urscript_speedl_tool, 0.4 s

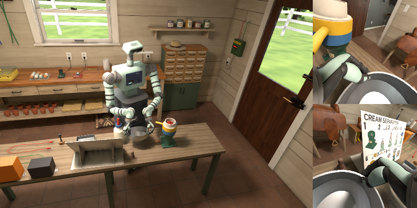R -182 1129 1222, 38 90 -22, -75 15 -65, 0, tips 12 35 104, 17 43 105, 4 45 105. L -14 1130 1259, -40 59 -70, -92 -29 28, 0, tips 10 -33 104, 17 -40 105, 3 -44 106. Base. Camera 1274, 3 54 84, 100 -5 0

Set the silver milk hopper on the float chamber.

speedl(in_tool([0.100, -0.020, -0.134, 0.08, -0.08, -0.11]), a=5) # right
rq_move(255) # right
set_thumb([0.000, 0.000, 0.000]) # right
set_index([0.000, 0.000, 0.000]) # right
set_middle([0.000, 0.000, 0.000]) # right
speedl(in_tool([0.129, 0.034, -0.098, 0.09, -0.02, -0.12]), a=5) # left
rq_move(255) # left
set_thumb([0.003, 0.000, -0.002]) # left
set_index([0.000, 0.000, 0.000]) # left
set_middle([0.000, 0.000, 0.000]) # left
set_base([0.000, 0.000, 0.000])
